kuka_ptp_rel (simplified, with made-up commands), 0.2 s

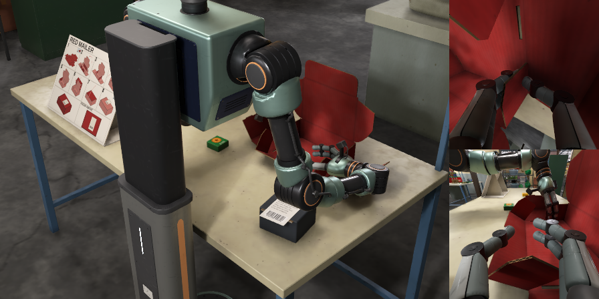R joints 3 10 73 93 -91 -17, 416 -81 90, 1 99 -11, 100 0 5, 28, tips 0 -23 145, 12 22 147, -12 22 147. L joints 12 0 83 29 -82 -95, 533 123 25, 21 -48 -85, 12 88 -46, 0, tips 0 4 143, 12 -7 147, -12 -9 146. Torso joints 766. Base. Camera -774 -1050 1048, 56 64 -52, 75 -66 -3

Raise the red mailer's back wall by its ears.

R: PTP_REL {A1 1.60, A2 0.84, A3 0.17, A4 2.01, A5 -0.64, A6 1.96}
